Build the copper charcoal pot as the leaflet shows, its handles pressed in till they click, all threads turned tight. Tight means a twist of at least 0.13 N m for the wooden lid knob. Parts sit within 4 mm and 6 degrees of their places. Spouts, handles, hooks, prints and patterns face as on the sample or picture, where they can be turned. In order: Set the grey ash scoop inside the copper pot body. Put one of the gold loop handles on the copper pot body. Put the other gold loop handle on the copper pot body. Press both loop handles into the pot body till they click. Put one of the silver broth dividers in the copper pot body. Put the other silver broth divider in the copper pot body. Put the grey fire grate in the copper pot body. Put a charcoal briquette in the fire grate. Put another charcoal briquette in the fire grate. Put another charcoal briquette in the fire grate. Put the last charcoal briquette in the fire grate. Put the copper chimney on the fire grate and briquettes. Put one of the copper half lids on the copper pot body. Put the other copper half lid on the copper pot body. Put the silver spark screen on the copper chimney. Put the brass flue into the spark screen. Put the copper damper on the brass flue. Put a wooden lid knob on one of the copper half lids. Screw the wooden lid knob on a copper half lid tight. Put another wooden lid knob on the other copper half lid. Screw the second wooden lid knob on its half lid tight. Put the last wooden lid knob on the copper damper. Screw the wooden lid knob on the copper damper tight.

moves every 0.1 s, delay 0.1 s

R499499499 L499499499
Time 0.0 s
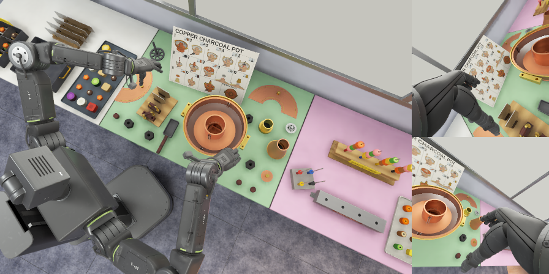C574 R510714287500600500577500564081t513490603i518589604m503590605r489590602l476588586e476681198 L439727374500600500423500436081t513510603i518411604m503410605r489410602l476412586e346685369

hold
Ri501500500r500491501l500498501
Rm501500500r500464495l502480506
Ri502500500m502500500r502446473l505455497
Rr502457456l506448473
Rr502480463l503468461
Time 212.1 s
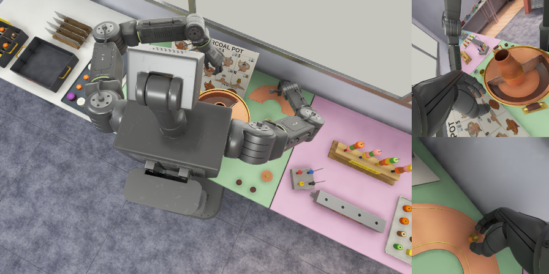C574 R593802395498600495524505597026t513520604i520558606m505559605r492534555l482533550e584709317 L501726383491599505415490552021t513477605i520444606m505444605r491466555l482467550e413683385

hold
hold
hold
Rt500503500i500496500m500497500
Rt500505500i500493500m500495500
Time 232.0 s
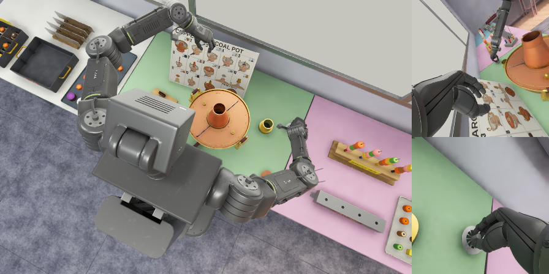C574 R606802345500600500557500582006t512528605i520546606m505546606r491534555l482533550e575712269 L495726407509600498403509523021t513477605i520444606m505444605r491466555l482467550e410684371

Rt501511496r500500497l501500498
R499493499l501501498
R499484499m500494498r500500498
R496470499500497500500t501510497i498494498m500494497r500500498l500500498e517483486
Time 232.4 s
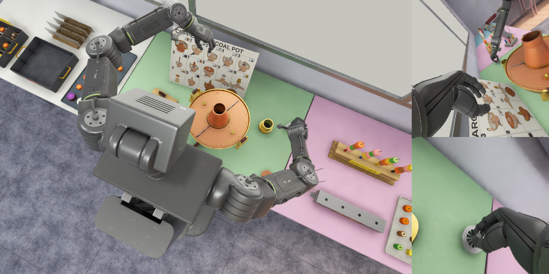C574 R606802345500600500557500582004t513530604i521546605m505546605r492534552l483533547e576711268 L495726407509600498403509523021t513477605i520444606m505444605r491466555l482467550e410684371

R492457499500492500500e524473481
R485446499500485500500m499494497r500500498l500500498
R477440499500479500500
R471437499500474501500r500501498l500501498
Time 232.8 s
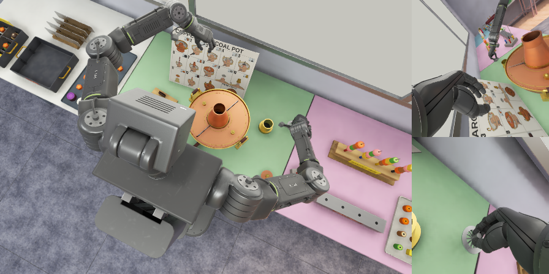C574 R604788346501600500549499587004t513529604i520546606m505546605r492534550l482533545e584702261 L495726407509600498403509523021t513477605i520444606m505444605r491466555l482467550e410684371

R467436498500472501500
R465436498500471501500
R464436498500471501500r500501498l500501499
R463437499500471500500
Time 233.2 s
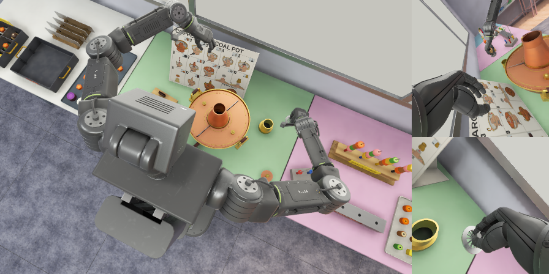C574 R595770345501600500525499597004t513529604i520546606m505546605r492535549l482534543e589692256 L495726407509600498403509523021t513477605i520444606m505444605r491466555l482467550e410684371

R462437499500471500500
R459440499500471501500
R456442499499471501500
R451447499499471501500
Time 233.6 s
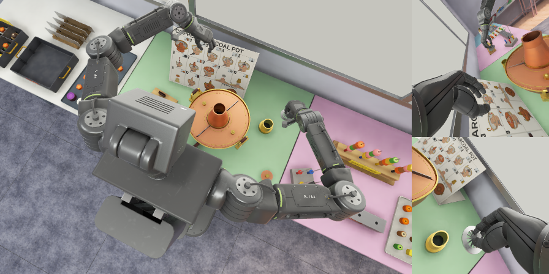C574 R582748345501600501489499599004t513529604i520546606m505546605r492535547l482535542e593680251 L495726407509600498403509523021t513477605i520444606m505444605r491466555l482467550e410684371

R445453500500471500500e503486509
R439463500500471500500
R434475500500471501500
R430485500500471501500
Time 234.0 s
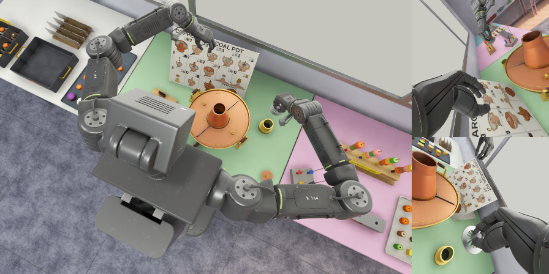C574 R564733345501600501458500591004t513529604i520546606m505546605r492535547l482535542e593677254 L495726407509600498403509523021t513477605i520444606m505444605r491466555l482467550e410684371

R429491500500471501500
R428492500500471500500
R428491499500471500500
R428490499500471500500t500510497m500495498r500501500
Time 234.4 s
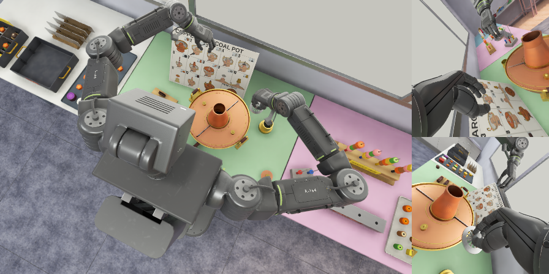C574 R542730345501600501431500572004t513529604i520546606m505546605r492535547l482535542e592680265 L495726407509600498403509523021t513477605i520444606m505444605r491466555l482467550e410684371

R429489499500472501500e486505550
R433491499500473501500
R441495499500476500500
R455503499500482500500
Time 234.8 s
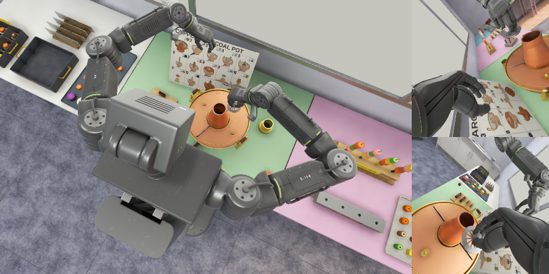C574 R519727345500600501412500547004t512529604i520546606m505546605r492536547l482535542e587682281 L495726407509600498403509523021t513477605i520444606m505444605r491466555l482467550e410684371

R472511499
R486513498
R495510498
hold
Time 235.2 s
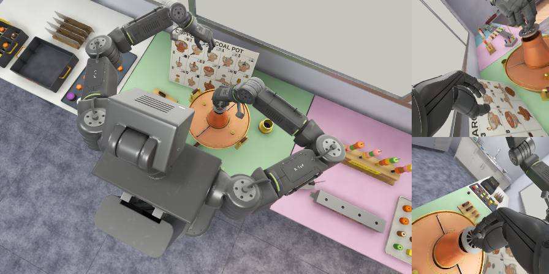C574 R509730345501600500407501536004t512529604i520546606m505546605r492536547l482535542e584684286 L494726407509600498403509523021t513477605i520444606m505444605r491466555l482467550e410684371

hold
hold
hold
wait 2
R501499498
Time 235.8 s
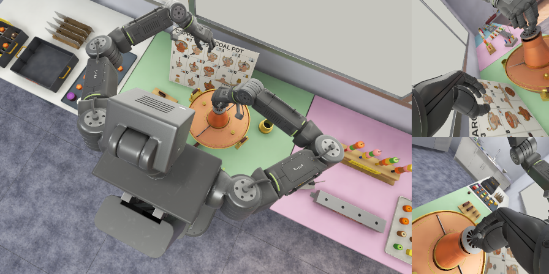C574 R509731345500600501407500536004t512529604i520546606m505546605r492536547l482535542e584685286 L495726407509600498403509523021t513477605i520444606m505444605r491466555l482467550e410684371

hold
hold
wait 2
R500500499501500502500
R500501500501501503500
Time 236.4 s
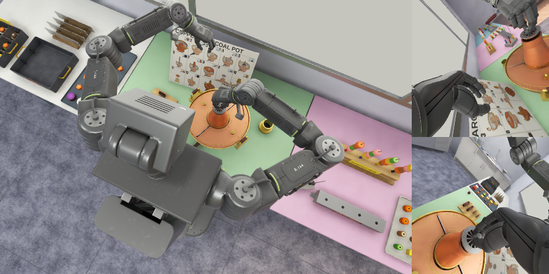C574 R510731345500600501407500536004t512529604i520546606m505546605r492536547l482535542e584685285 L495726407509600498403509523021t513477605i520444606m505444605r491466555l482467550e410684371

R500502500502501504500
R500503500502502504500
R500504499501501503500
R500506499
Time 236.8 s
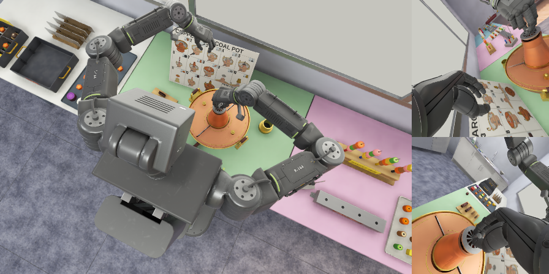C574 R510732345497600502407496537004t512529604i520546606m505546605r492536547l482535542e584686284 L495726407509600498403509523021t513477605i520444606m505444605r491466555l482467550e410684371

R500507499500500501500
R499508499
hold
hold
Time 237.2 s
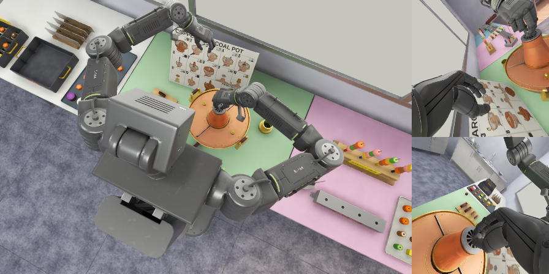C574 R510734345495600502408494538004t512529604i520546606m505546605r492536547l482535542e584687283 L495726407509600498403509523021t513477605i520444606m505444605r491466555l482467550e410684371

R500500498
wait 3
R500500499500501500500t500505499i499497499m500497499
Rt500501500i500499500m500499500
R499499499t500499500i500501500m500501500
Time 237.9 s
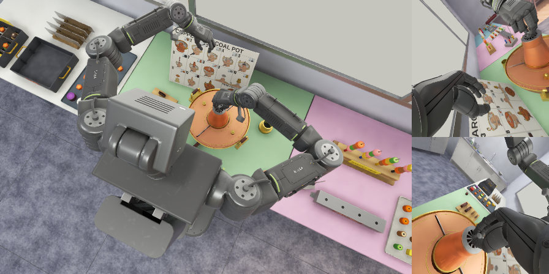C574 R510735345495600502408494538004t512529604i520546606m505546605r492536547l482535542e584688283 L495726407509600498403509523021t513477605i520444606m505444605r491466555l482467550e410684371

R499497499t500499500i500502500m500502500
R500489499500499500500t500498500i500503500m500503500
R502479499t500498500i500503500m500503500
R507469498500501500500t500492500i500510500m500510500r500498502l500499503
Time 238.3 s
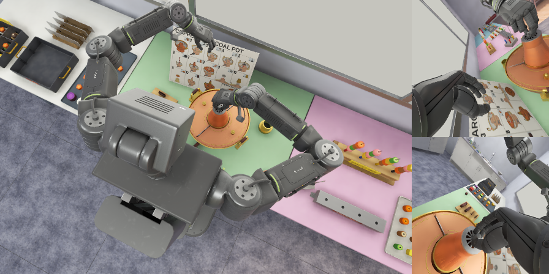C574 R510733345495600502408494538010t512527605i520549606m505549606r492536547l482535542e585687283 L495726407509600498403509523021t513477605i520444606m505444605r491466555l482467550e410684371

R515466498500503500500t500487500i500514500m500514500r500498503
R534478499500506499500t500483500i500518500m500518500r500498506l500498505
R552495499500508499500t500482500i500518500m500518500l500500503
R566507500499509499500t500483500i500516500m500516500r500499503l500500503
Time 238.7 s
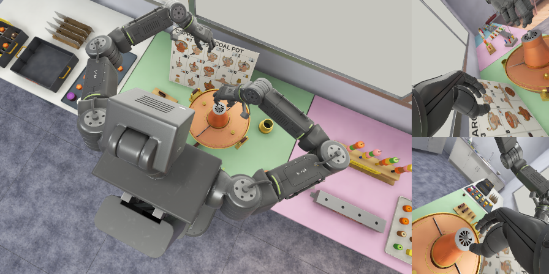C574 R514725345495600503409494540035t512515605i520562606m505562606r492534550l482534546e587683281 L494726407509600498403509523021t513477605i520444606m505444605r491466555l482467550e410684371

R571512500499510499500t501490499r500500503l501500503e512492464
R572514500499510499500i500505499m500505499l501499502
R569518500499511499500
R562530500499511498500
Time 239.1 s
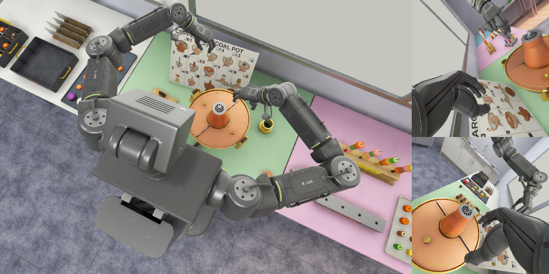C574 R536728346496600502414495550065t513500604i520578606m505578606r492534555l482533550e591680268 L495726407509600498403509523021t513477605i520444606m505444605r491466555l482467550e410684371

R553543500499511498500
R544555500499510498500
R537562500499510498500
R532566500500510498500
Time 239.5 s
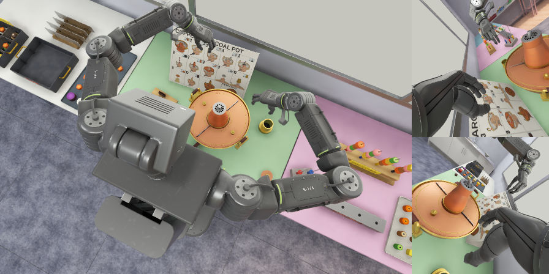C574 R557742346497600501421497561066t513500604i520578605m505578605r492534555l482533550e591685262 L495726407509600498403509523021t513477605i520444606m505444605r491466555l482467550e410684371

R528568500500511498500e491524506
R526569499500511498500e489526509
R524568499499510499500e486529513
R520563499499509499500e484531514
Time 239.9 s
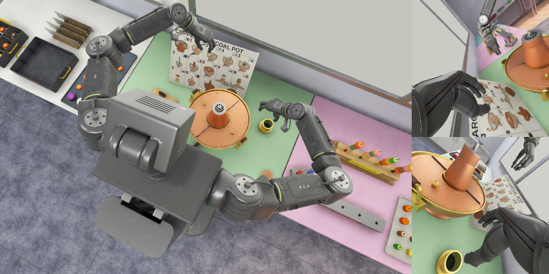C574 R567764347499600501429499570066t513500604i520578605m505578605r492534555l482533550e588693264 L495726407509600498403509523021t513477605i520444606m505444605r491466555l482467550e410684371

R516556499499508499500e484528514
R509544499500506498500
R504533499
R500519500
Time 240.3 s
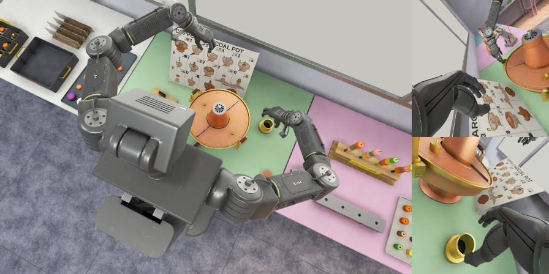C574 R573781346499600499435500576066t513500604i520578605m505578605r492534555l482533550e584700267 L495726407509600498403509523021t513477605i520444606m505444605r491466555l482467550e410684371

R499509500
hold
R499500499500500500500
hold
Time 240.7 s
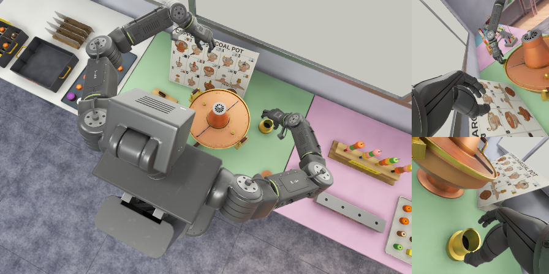C574 R573786347500600500436500577066t513500604i520578605m505578605r492534555l482533550e582703268 L495726407509600498403509523021t513477605i520444606m505444605r491466555l482467550e410684371

hold
R499505499
R499511499500501500500
R499516499
R499517499
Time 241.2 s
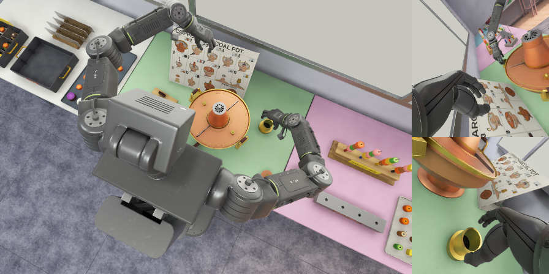C574 R573788347500600500436500577066t513500604i520578605m505578605r492534555l482533550e581703269 L495726407509600498403509523021t513477605i520444606m505444605r491466555l482467550e410684371

R499516499
R499514499
R499509499
hold
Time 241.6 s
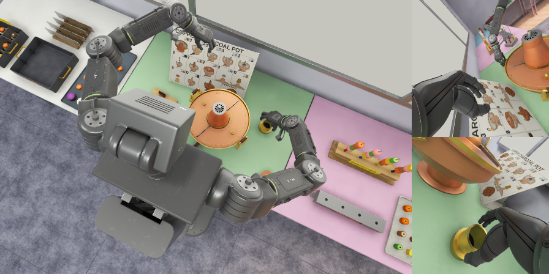C574 R573793346499600500436500577066t513500604i520578605m505578605r492534555l482533550e579707270 L495726407509600498403509523021t513477605i520444606m505444605r491466555l482467550e410684371

R499501499
hold
hold
Rt500508500i500494500m500495500
hold
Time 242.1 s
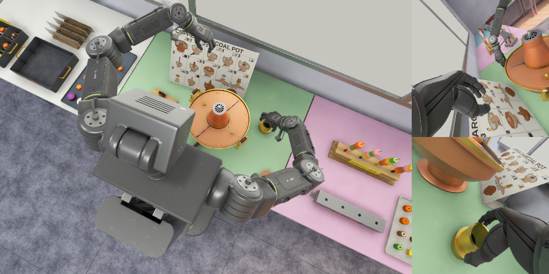C574 R573795346500600500436500577066t513500604i520578605m505578605r492534555l482533550e578708271 L495726407509600498403509523021t513477605i520444606m505444605r491466555l482467550e410684371

Ri500494500m500495500
Rt499506500i500494500m500495500
Rt499506500i500494500m500495500
Ri500494500m500495500
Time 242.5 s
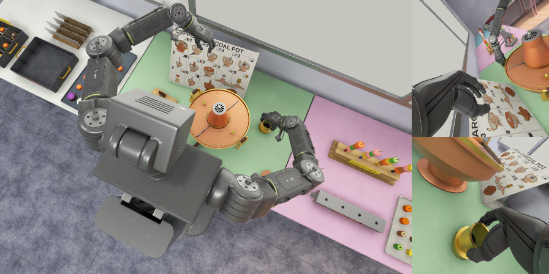C574 R573795346500600500436500577050t513508604i520570605m505572605r492534555l482533550e578708271 L495726407509600498403509523021t513477605i520444606m505444605r491466555l482467550e410684371

Rt500504500i500498500m500499500
Rt501511500i499496500m500496500r500500499l500500499
Rt502518498i499493500m500493499r500500497l500500498
Rt502520497i499491499m500492498
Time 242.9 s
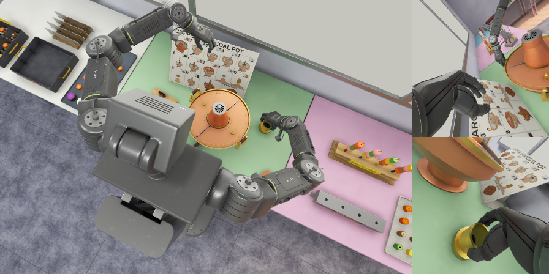C574 R573794346500600500436500577048t513510604i520569605m505571605r492534554l482533549e578708271 L495726407509600498403509523021t513477605i520444606m505444605r491466555l482467550e410684371

R499494499t501520497i499489499m500491498l501500498
R499484499t501519497m500490498r500500498l501500498
R498469500500499500500r500500498
R495453500500497500500r500500498l500500498
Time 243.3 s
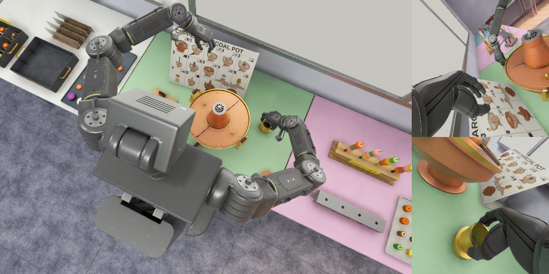C574 R573792347500600500436500577047t513510604i520569605m505570605r492534552l483533547e579707270 L495726407509600498403509523021t513477605i520444606m505444605r491466555l482467550e410684371

R490441499500494500500e522466489
R485433498500492500500r500500498l500500498
R481430498500491500500
R479429499500490501500
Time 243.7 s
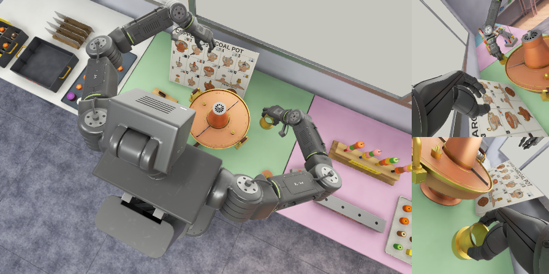C574 R570774347500600500432500573047t513510604i520569605m505570605r492533550l482533545e586697266 L495726407509600498403509523021t513477605i520444606m505444605r491466555l482467550e410684371

R478428499500490501500r499501498l500501499
R477428499500490501500
R476428498499490500500e509471499
R475429499500490500500
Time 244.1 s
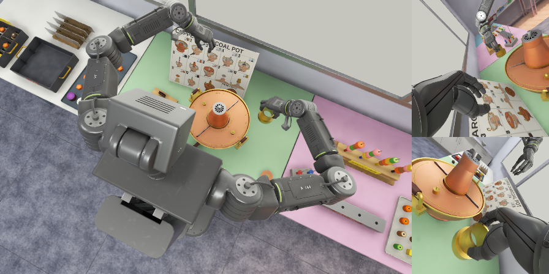C574 R562748346500600500423500564047t513510604i520569605m506570605r491534548l482534544e591685262 L495726407509600498403509523021t513477605i520444606m505444605r491466555l482467550e410684371

R472430499500490501500
R469432499499490501500
R463437499499490501500
R454444499499490501500
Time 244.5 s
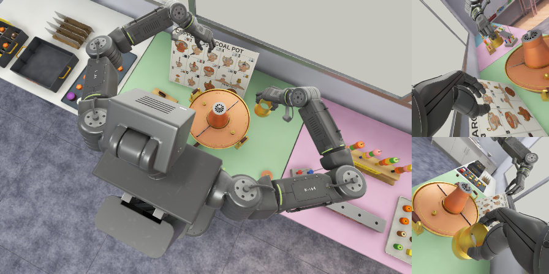C574 R554728346500600500417500556047t513510604i520569605m506570605r491534548l482534543e592679263 L495726407509600498403509523021t513477605i520444606m505444605r491466555l482467550e410684371

R444458498500490500500
R435475498500490500500e494495532
R429490498500490500500e490500538
R427498498500490501500e487504541
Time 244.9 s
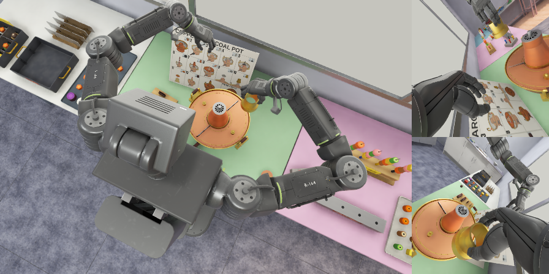C574 R536715346500600500412500547047t513510604i520569605m505570605r491534548l482534543e592676270 L495726407509600498403509523021t513477605i520444606m505444605r491466555l482467550e410684371

R431504498500491501500e484506542
R439509498500492501500
R455514498500494501500
R472519498500496501500
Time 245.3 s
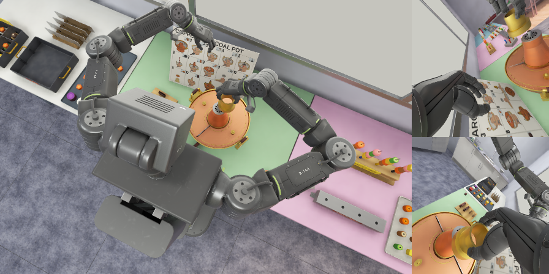C574 R513718346500600499407500537047t513510604i520569605m505570605r491534548l482534543e586678285 L494726407509600498403509523021t513477605i520444606m505444605r491466555l482467550e410684371

R487517498
R496511498
hold
hold
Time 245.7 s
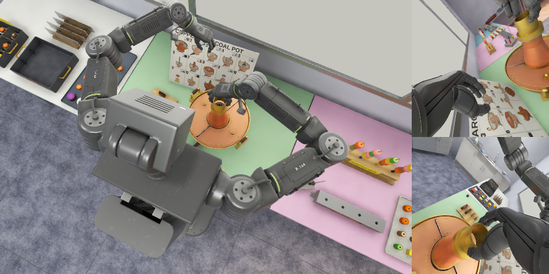C574 R510723345499600499406500535047t513510604i520569605m505570605r491534548l482534543e584680287 L495726407509600498403509523021t513477605i520444606m505444605r491466555l482467550e409684371

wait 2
R499501498
R499504497500499499500
R500506497
R500507498
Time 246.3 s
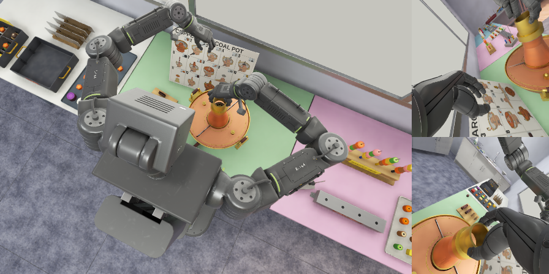C574 R509723345500600499406500535047t513510604i520569605m505570605r491534548l482534543e584681287 L495726407509600498403509523021t513477605i520444606m505444605r491466555l482467550e410684371

R500508498
R499509499
R499509498
R500508499
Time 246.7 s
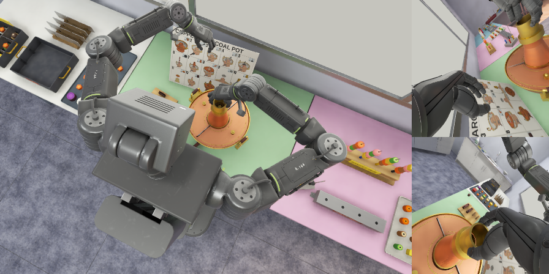C574 R510726345500600499406500534047t513510604i520569605m505570605r491534548l482534543e584682287 L495726407509600498403509523021t513477605i520444606m505444605r491466555l482467550e410684371

R500505498
hold
hold
hold
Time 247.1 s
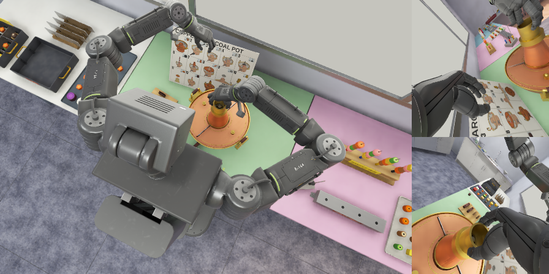C574 R510728345500600499406500534047t513510604i520569605m505570605r491534548l482534543e584683286 L495726407509600498403509523021t513477605i520444606m505444605r491466555l482467550e410684371

Rt501515498i499492499m500493499r500501500l500501500
R500499499500501500500t500505500i500497500m500498500l500501500
Rt500499500i500501500m500501500r500499500l500499500
R500497499500500500500t500499500i500501500m500501500r500499500l500499500
R499490499t500499500i500502500m500502500
R500480499t500498500i500502500m500502500
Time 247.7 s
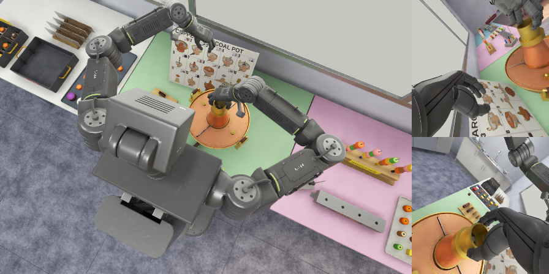C574 R510728345500600499406500535050t513508604i520570605m506572605r491534548l482534543e584683286 L495726407509600498403509523021t513477605i520444606m505444605r491466555l482467550e410684371

R504470499500501500500t500494500i500506500m500505500r500500501l501500501
R512466500500504500500t500492500i500507500m500507500r500499502l501499502
R530473501500511500500m500505500r500501504l501499504
R548486501500518500500r500500504
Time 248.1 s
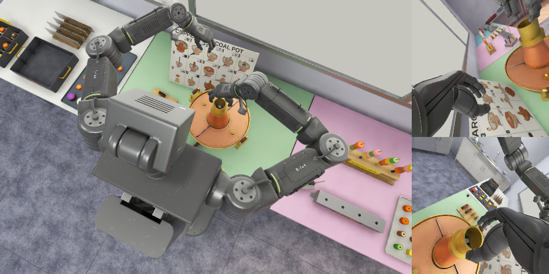C574 R512719345500600499407500537063t512502605i521577605m506578605r492533549l482533545e586678285 L494726407509600498403509523021t513477605i520444606m505444605r491466555l482467550e410684371

R562498501500523500500t500499500l500500502e518489457
R568504501501525500500i499501500r500499502l500500501
R570507499501525500500r500500502l500500501
R569508495501525500500l500500501
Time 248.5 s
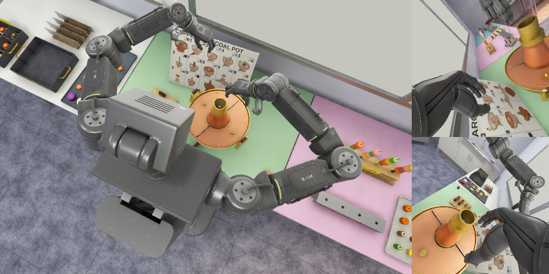C574 R531718346499600500419500559066t512500605i520579605m506579605r492533553l482533548e592675270 L495726407509600498403509523021t513477605i520444606m505444605r491466555l482467550e410684371

R568508488500525499500l500500501
R566506481500525499500r500500501l500500502
R561505471500525499500r500500501
R555507461500525500500
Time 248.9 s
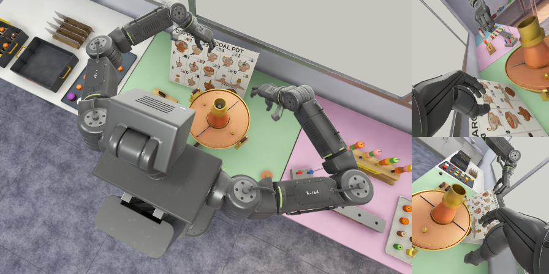C574 R551720344499600500436499577066t512500605i520579605m506579605r492534554l482533549e594674257 L495726407509600498403509523021t513477605i520444606m505444605r491466555l482467550e410684371

R545514454500525500500
R536524450500525499500
R524536450500525499500
R516545451499525499500
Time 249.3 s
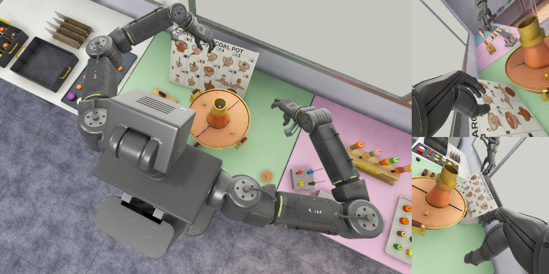C574 R568724330499600501461499592067t512500605i520579605m506579605r492534555l482533550e593670237 L495726407509600498403509523021t513477605i520444606m505444605r491466555l482467550e410684371

R509551454500525500500
R505553456500525500500
R501555457500525500500
R499556459500525500500
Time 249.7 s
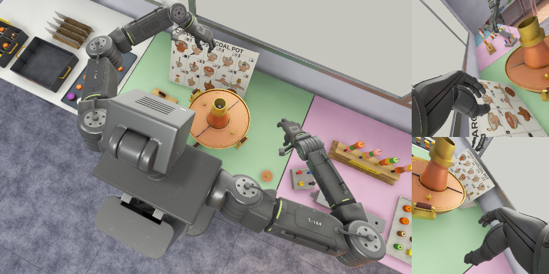C574 R573740315500600500489500599066t512500605i520579605m506579605r492534555l482533550e589666225 L495726407509600498403509523021t513477605i520444606m505444605r491466555l482467550e410684371

R497557460500525500500
R496557461500525500500
R496558462500525500500
R496558463501525499500
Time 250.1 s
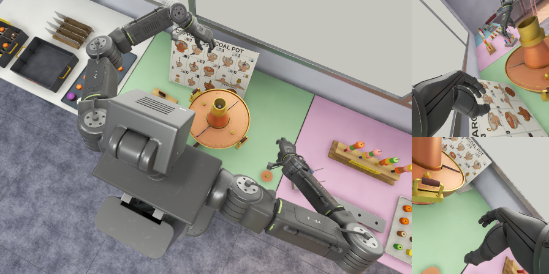C574 R573759302500600500517500599066t512500605i520579605m506579605r492534555l482533550e589668224 L495726407509600498403509523021t513477605i520444606m505444605r491466555l482467550e410684371

R496558464501525499500
R496556466501524499500e501534520
R496551471501521500500
R498544477500517500500
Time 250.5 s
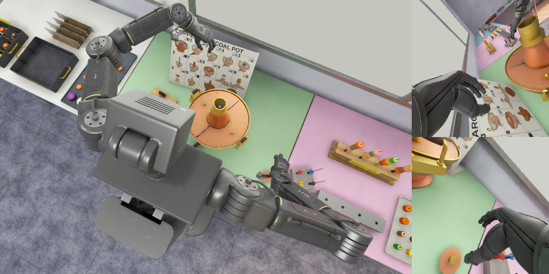C574 R572779290500600500544500590066t512500605i520579605m506579605r492534555l482533550e589677228 L495726407509600498403509523021t513477605i520444606m505444605r491466555l482467550e410684371

R498535485500511500500
R499527491
R499516496
hold
